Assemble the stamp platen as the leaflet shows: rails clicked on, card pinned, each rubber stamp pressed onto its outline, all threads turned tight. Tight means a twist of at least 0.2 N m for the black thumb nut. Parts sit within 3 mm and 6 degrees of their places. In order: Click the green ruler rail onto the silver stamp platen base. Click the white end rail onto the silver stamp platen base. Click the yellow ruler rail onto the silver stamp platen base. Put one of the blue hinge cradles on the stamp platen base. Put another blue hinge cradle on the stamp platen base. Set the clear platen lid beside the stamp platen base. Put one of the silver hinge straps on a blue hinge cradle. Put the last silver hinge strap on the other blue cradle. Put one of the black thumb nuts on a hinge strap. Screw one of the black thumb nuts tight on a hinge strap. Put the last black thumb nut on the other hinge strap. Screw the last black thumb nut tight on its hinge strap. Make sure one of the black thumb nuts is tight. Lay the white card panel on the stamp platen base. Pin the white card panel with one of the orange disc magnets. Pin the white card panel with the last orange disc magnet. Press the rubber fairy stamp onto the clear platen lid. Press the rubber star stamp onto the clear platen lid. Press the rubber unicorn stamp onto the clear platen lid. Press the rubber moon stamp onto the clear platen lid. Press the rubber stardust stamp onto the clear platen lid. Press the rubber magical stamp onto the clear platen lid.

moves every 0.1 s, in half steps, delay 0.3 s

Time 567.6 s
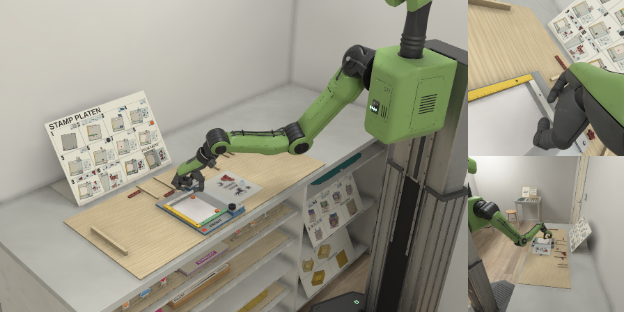C530 R461757631505600502401504513016t517525607i517568608m506543574r490540566e551713650

R476500442502480506500
R489500468499490504500
hold
R500500500500500500500
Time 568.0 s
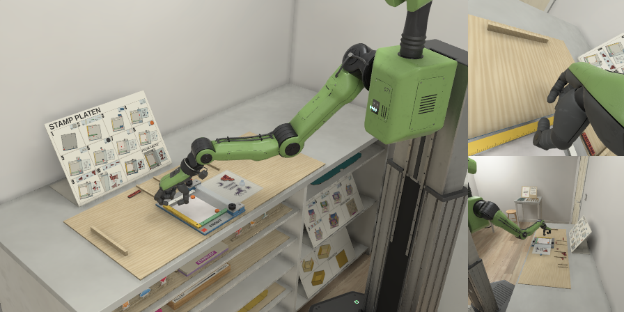C530 R451757613501600503401501490016t517525607i517568608m506543574r490540566e544708638

hold
hold
B500500499
B500500491
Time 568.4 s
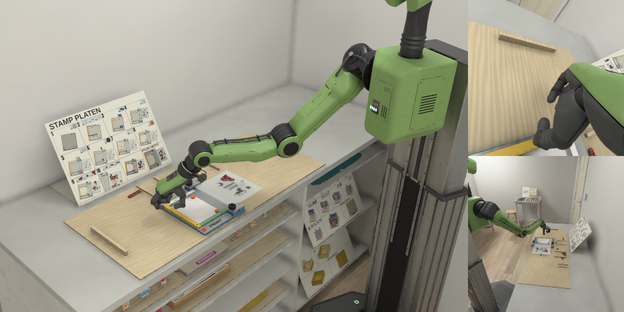C530 R450757610499600503401500487016t517525607i517568608m506543574r490540566e543707637

B500500476
B500500459
R499500504 B500500446
B500500437
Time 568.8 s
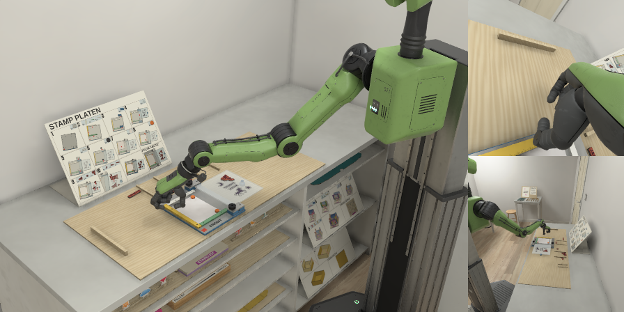C530 R450758613500600503401500489016t517525607i517568608m506543574r490540566e544707640

R501498502 B500500432
B500500432
B500500437
B500500446
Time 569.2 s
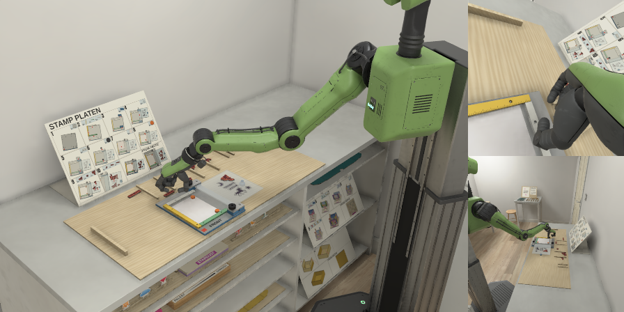C530 R453757650500600503400500508016t517525607i517568608m506543574r490540566e550707656

B500500459
R499500498 B499500475
R499500496
hold
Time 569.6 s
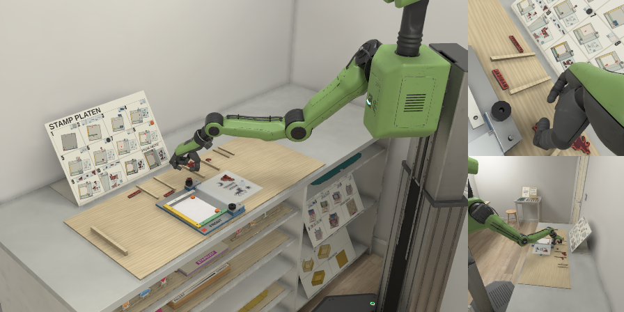C530 R462757679501600503403500525016t517525607i517568608m506543574r490540566e559707669

hold
R500500500
hold
hold
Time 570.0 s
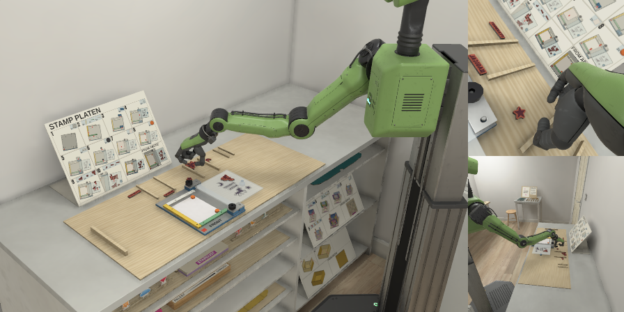C530 R463757681501600503403500526016t517525607i517568608m506543574r490540566e560707670

R498510492498500501500
R496522487
R496528485498498501500
R496528485498498501500
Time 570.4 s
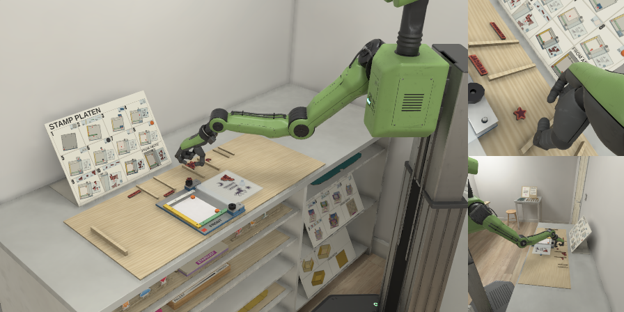C530 R463758681501600503403500526016t517525607i517568608m506543574r490540566e560707670

R497526482496498501500
R498524484
R497520490
R499516496
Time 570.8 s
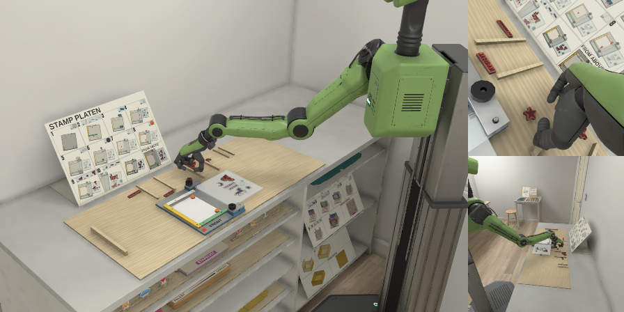C530 R462764677500600501403500525016t517525607i517568608m506543574r490540566e558707668

R500514500
R500514500500500500500
R500510500
R500508500
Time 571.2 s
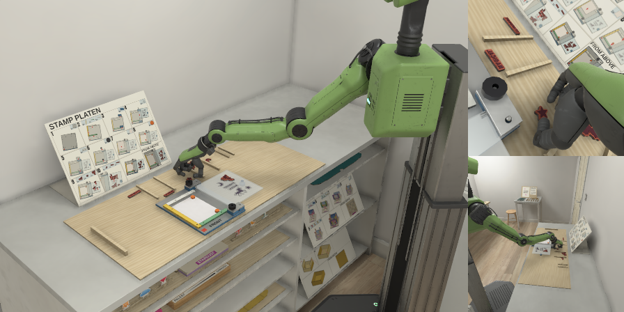C530 R462768676500600500403500524016t517525607i517568608m506543574r490540566e558706667

R500506500
hold
hold
Rt500504500i500496500
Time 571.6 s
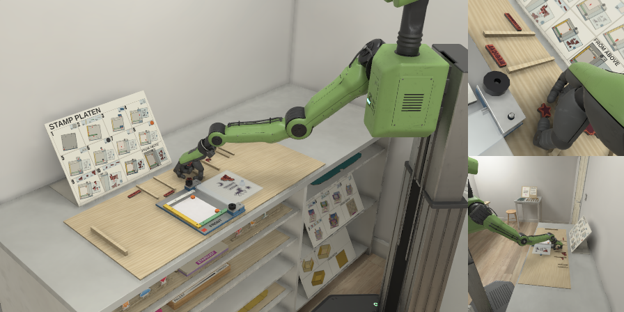C530 R462770676500600500403500524016t517525607i517568608m506543574r490540566e557705667

Rt501505500i501495500
Ri501495500
Rt500503499i500495500
Ri500495500
Rt500502500i499500500
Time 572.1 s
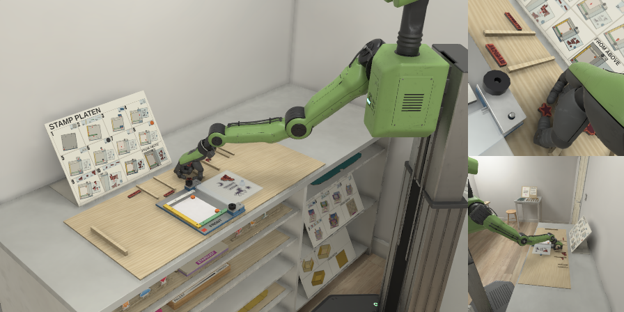C530 R462770676500600500403500524010t517528607i518564608m506543574r490540566e557705667

Rt500499500i500499499r500500499
Rt501503499i501495498m500500497r500500497
Rt500502500i500497500m500500501r500500499
Rt500504500i500496501r500500501
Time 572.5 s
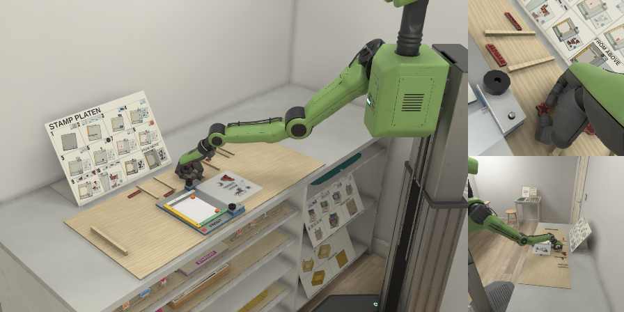C530 R462770676500600500403500524006t517531606i518561608m506543574r490540566e557705667

Rt500501500i500499500m500500501r500500501
Rt501503498i501497498m500500497r500500498
Rt500501498i500499498r500500497
Rt500503499i500497499m500500497r500500497
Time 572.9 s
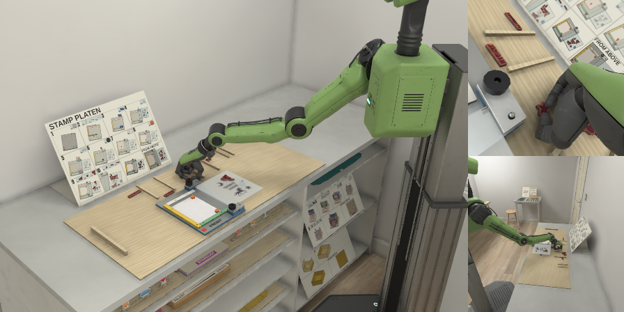C530 R462770676500600500403500524004t517532607i518559608m507543574r490540566e557705667

Rm500500497r500501497
hold
hold
hold
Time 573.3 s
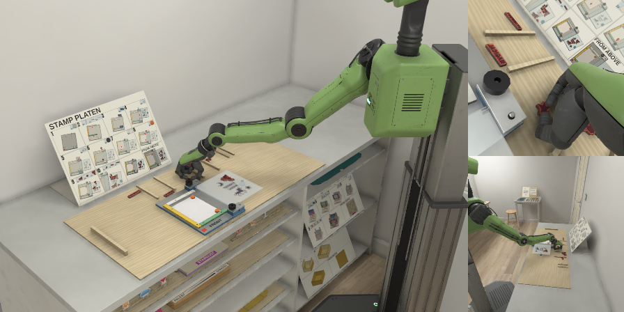C530 R462770676500600500403500524003t518533606i518559608m507543570r490540562e557705667

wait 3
Rt500501499i500498499
Rt501500500i500499500
Rt500498500i500502500
hold
hold
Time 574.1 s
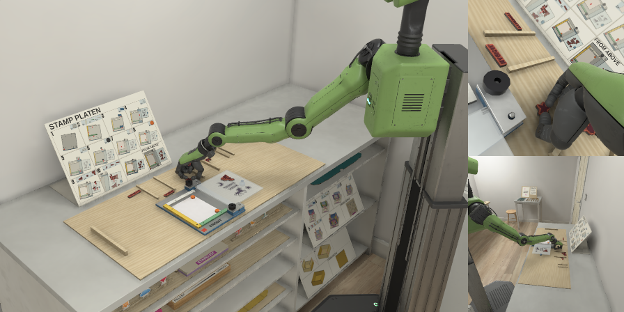C530 R462770676500600500403500524003t518533607i518559608m507543569r490541561e557705667

hold
Rt500501500
R500498500
R500488500
R500476500
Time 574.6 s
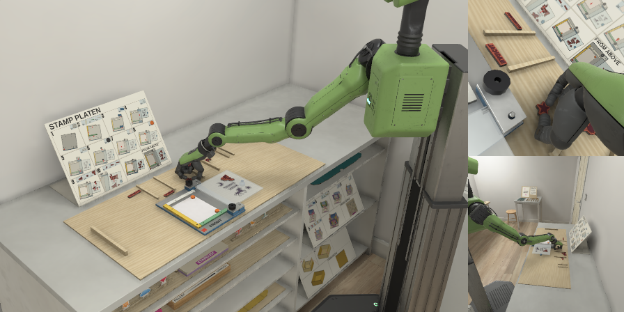C530 R462770676500600500403500524006t518531607i518560608m507543569r490541561e557705667

R500464500
R500456500
R500450500502500499500
R500450500
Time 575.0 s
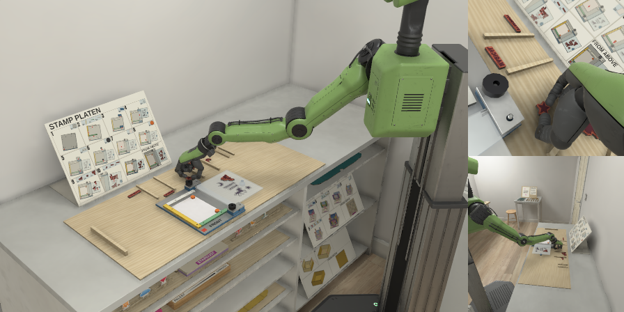C530 R462767676500600500403500524005t518532607i518561608m507543569r490541561e558706667

R500460500
R500470500
R500484500
R500494500
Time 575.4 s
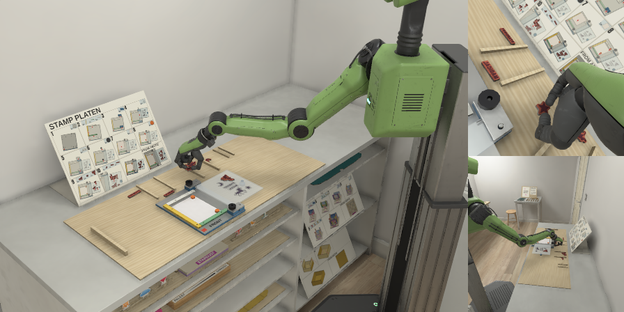C530 R462756676500600501403500525005t518532607i518561608m507543569r490541561e559707668

hold
hold
R504476522504502499500
R510454545508506498500
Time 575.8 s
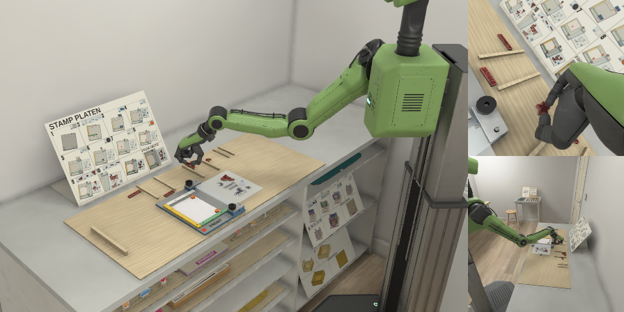C530 R462753676500600501403500525005t518532607i518561608m507543569r490541561e559707668

R515444554508506500500
R514446550508506500500
R509464531
hold
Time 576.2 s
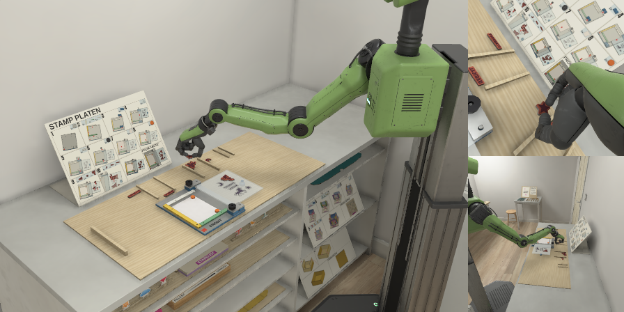C530 R464745684501600505404499528005t518532607i518561608m507543569r490541561e560707672

hold
R500500500500500500500
Rt500501500i500499500m500500503r500499503
Rt500505500i501495500m500500506r500499505
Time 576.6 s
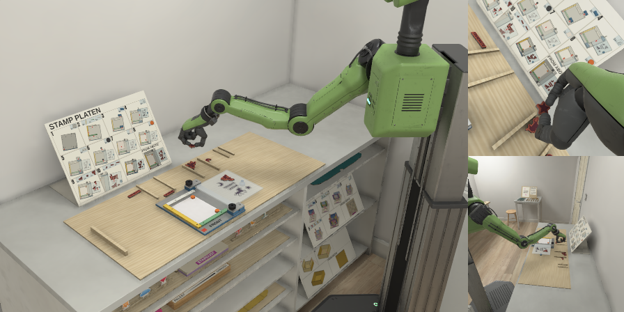C530 R465741688501600507404499529005t518532607i518561608m507543569r490541561e560706675

hold
Rt500501499i500499499
Rt500503497i500497497m500500499r500500499
Rm500500497r500500497
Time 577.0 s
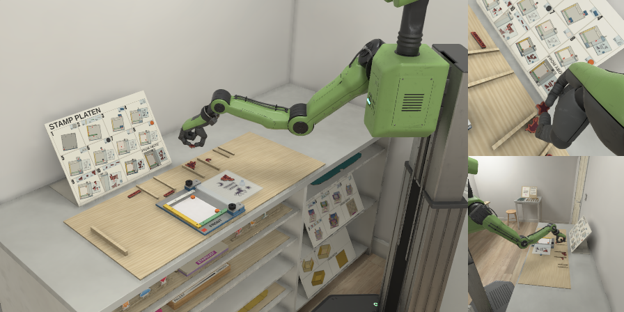C530 R465741688501600507404499529003t518533607i519559609m507543574r490540565e560706675

Rt501504498i501496498
Rm500500497r500500497
Rm500500497r500500497
Rm500500497
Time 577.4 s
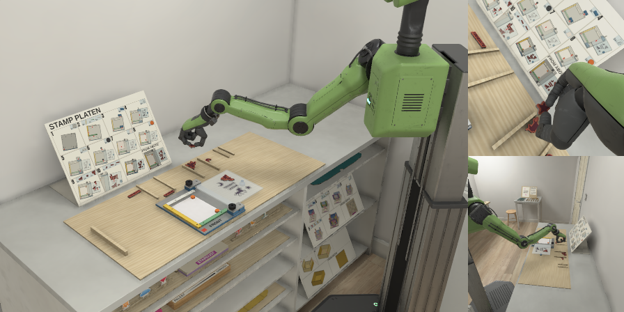C530 R465741688501600507404499529003t518533606i518559608m507543572r490540563e560706675

Rt500503499i500497499m500500497r500501498
Rt500502499m500501498
Rr500501500
hold
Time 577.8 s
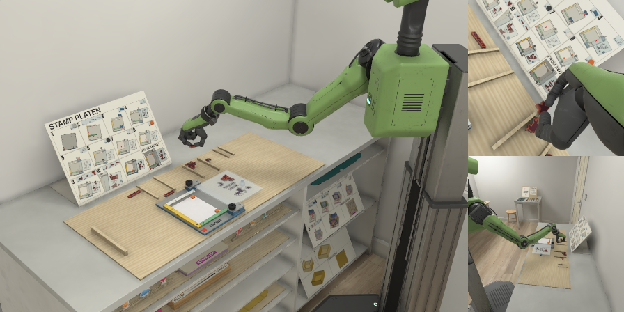C530 R465741688501600507404499529003t518533606i519559608m507543568r490541560e560706675

R500494500m500500501
R500480500e500482500
R500464500e500464500
R500456500e500456500
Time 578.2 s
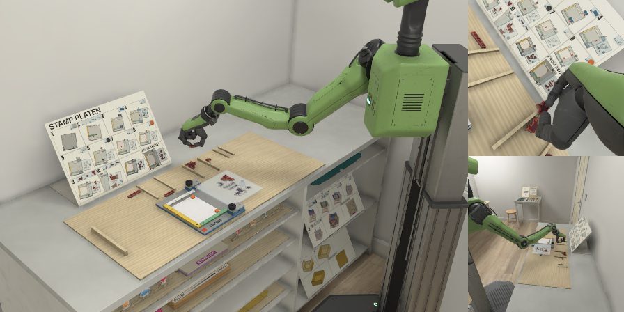C530 R465741688501600507404499529003t518533606i518559608m507544567r490542560e560706675

R502458499e500458500
R502466499e502462499
R500484500e502478499
hold
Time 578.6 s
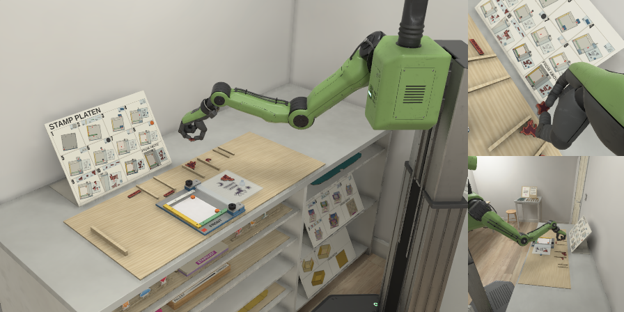C530 R465732688501600508404499529003t518533606i518559608m507544568r490542560e560697675

R500500500
hold
hold
R519510507497508497500t500503499
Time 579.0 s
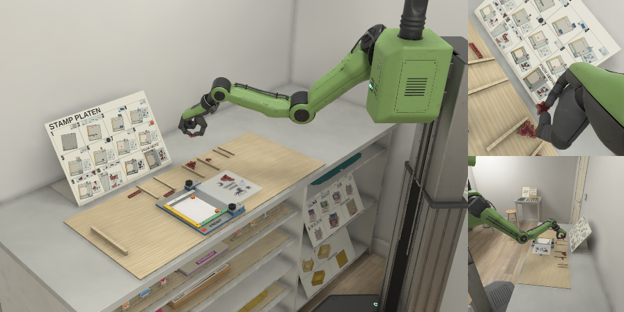C530 R465730688501600507404499529003t518533606i518559608m507544568r490542560e560695675

R538524518495518495500
R556536530492526494500m500500499
R570538535492532492500
R583540537492538492500
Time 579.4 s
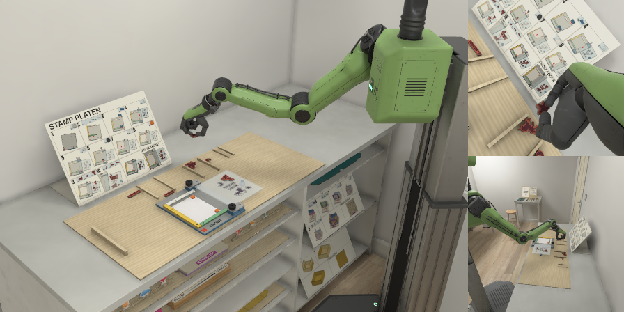C530 R470733690504600504407502538003t518533606i518559608m507544568r490542560e563697676

R590540539492540494500r500500499
R594540540494542493500
R596538538496542493500t500504499i501496498m500500499
R598536537496542495500m500500498r500501499
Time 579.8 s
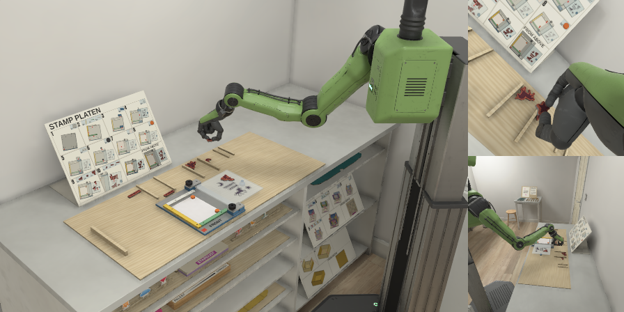C530 R486741697509600497420509559003t518533606i518559608m507544567r490542560e575703683

R597532535499542496500t500504498
R599528535501542496500r500501499
R601526534503542497500
R602522532504540499500
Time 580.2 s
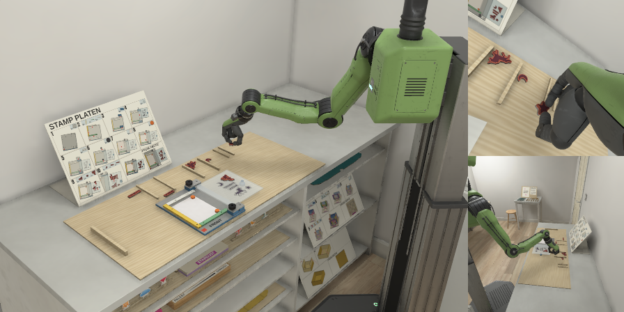C530 R508749705510599491442513581003t518533607i519559608m507544565r490542558e591706690

R604518529506540498500
R606516529506540500500
R605514527509540502500
R606512524509540504500
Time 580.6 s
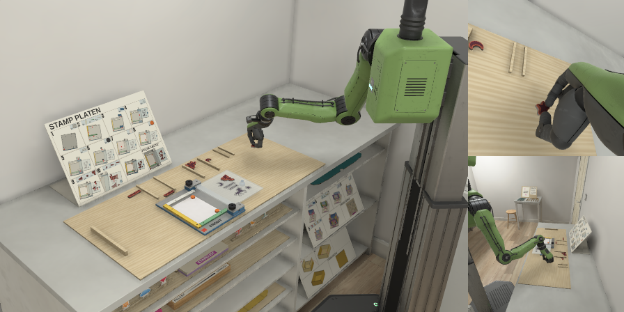C530 R530754712508599492470511595003t518533606i519559608m507544565r490543558e608706698

R606510522509538504500
R603508521512536505500
R597504519512532505500
R578502513510526506500
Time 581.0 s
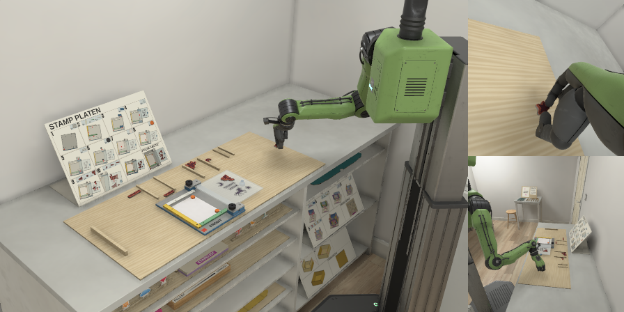C530 R553756717503600497499503600003t518533606i519559608m507544565r490543558e625700705

R558500509507520504500
R533500505
hold
hold
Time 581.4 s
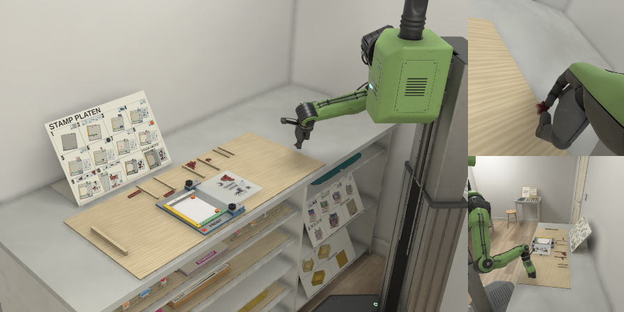C530 R570757721499600504519497598003t518533606i519559608m507544565r490543558e637694710

hold
hold
B500500506
R500498500500502500500 B500500517
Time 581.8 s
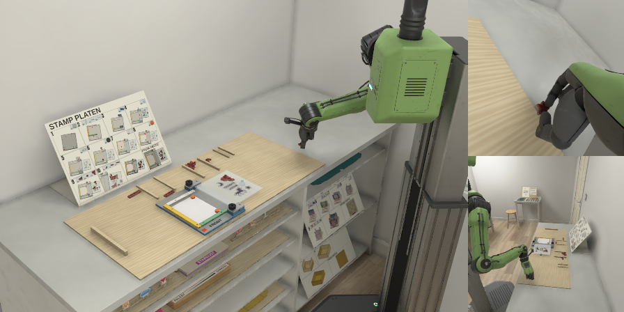C530 R571757721499600504520496598003t518533606i519559608m507544565r490543558e638693710

B500500530
R497500497 B500500542
R497500497 B500500553
B500500561
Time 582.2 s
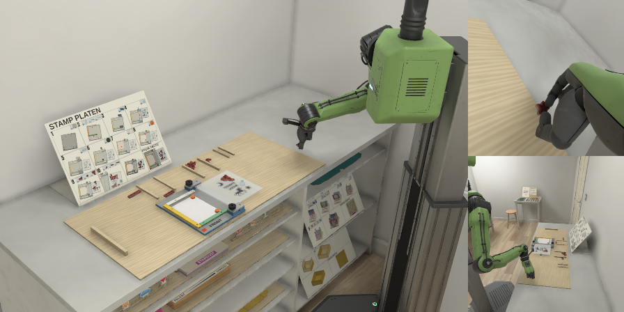C530 R567757718499600504516496599003t518533606i519559608m507544565r490543558e633693710

R500500500500498500500 B500500568
B500500573
R499498498 B500500576
B500500577
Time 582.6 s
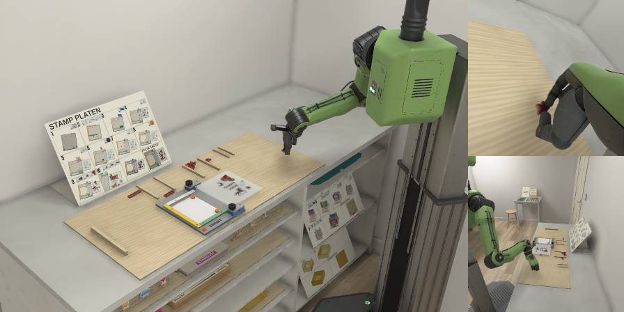C530 R549757704498600504498496600003t518533606i519559608m507544565r490543558e616693708

B500500575
R500500500 B500500573
B500500568
B500500560
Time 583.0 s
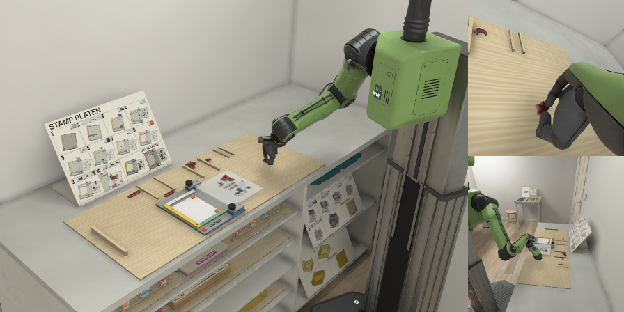C530 R530757682497600503475496597003t518533606i519559608m507544565r490543558e594693702

B500500551
B500500541
B500500530
R502500501 B501500518
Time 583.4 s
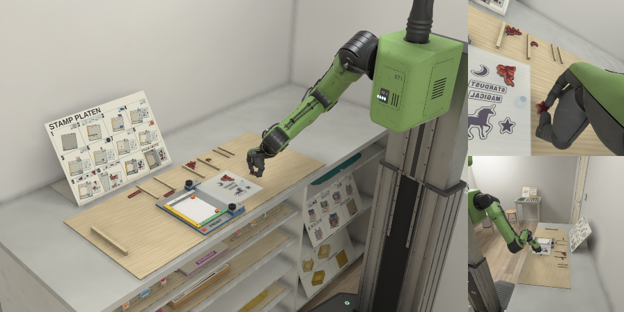C530 R519757662497600503457496590003t518533606i519559608m507544565r490543558e579693693

hold
R501500502
hold
hold
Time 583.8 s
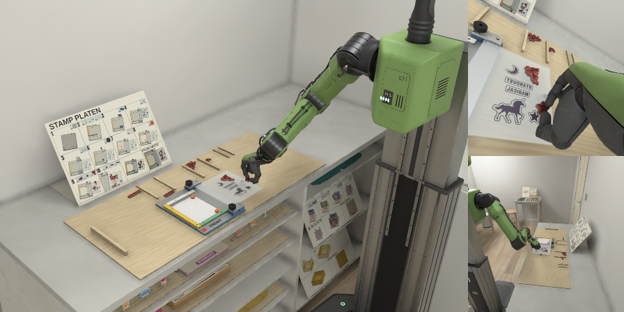C530 R516757654496600503452496587003t518533606i519559608m507544565r490543558e574693689

hold
hold
R501518502498504499500t501504499m500501499
R501534504497506497500
R503530503497506497500
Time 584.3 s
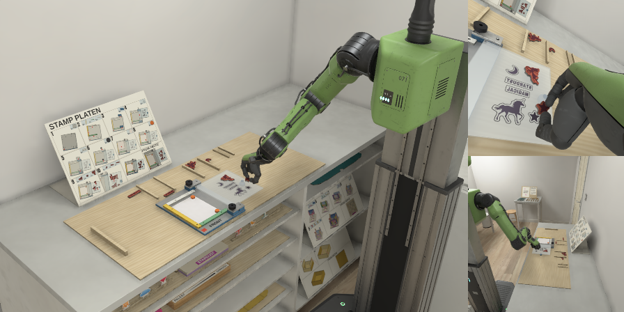C530 R517757655496600503452496587003t518533606i519559608m507544565r490543558e574693690

R501518502
hold
hold
hold
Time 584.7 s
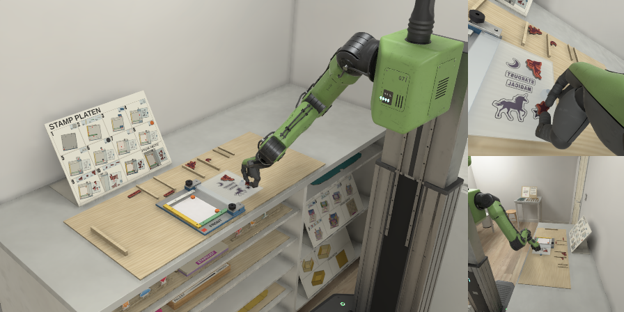C530 R517762656498600501455498589003t518533607i519559608m507545564r490543558e575695687

hold
hold
hold
R501500498
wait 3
R500502500
R500504500
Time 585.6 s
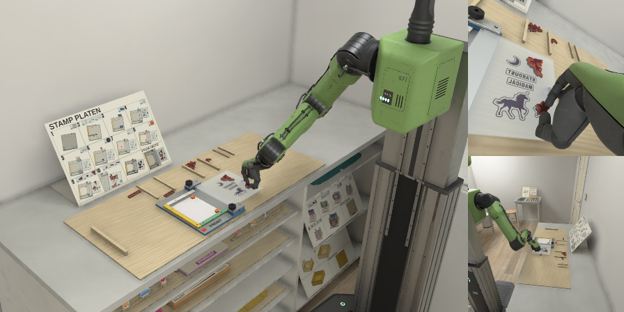C530 R517763655498600501455499589003t518533607i519559608m507545564r490543558e575696687

R499506498499500498500
R499506498
R500504500
R500504500
hold
